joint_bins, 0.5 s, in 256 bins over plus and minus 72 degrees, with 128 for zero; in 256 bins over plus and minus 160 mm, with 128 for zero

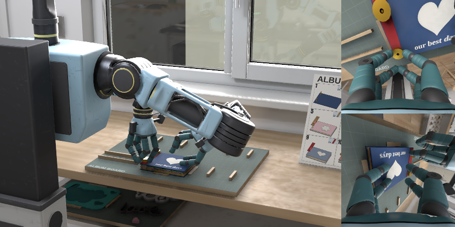R joints -6 67 -10 108 -67 73 94, 362 -237 867, -6 76 -64, -6 64 77, 31, tips 18 -24 131, 19 24 131, -19 23 131, -19 -23 131. L joints 67 -8 -89 86 -109 94 -16, 311 -129 854, -7 2 -100, -33 -94 0, 16, tips 20 16 130, 19 -17 131, -19 -4 127, -19 6 127. Torso joints 686. Base. Camera -1130 -885 1513, 87 40 -30, 41 -91 -1

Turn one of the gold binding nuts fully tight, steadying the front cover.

128 128 128 128 128 128 128 95 129 129 127 128 128 128 128 128 128 128 127 127 130 128 126 128 129 127 108 4 128 130 129 128 126 130 128 127 129 128 129 130 128 128 128 128
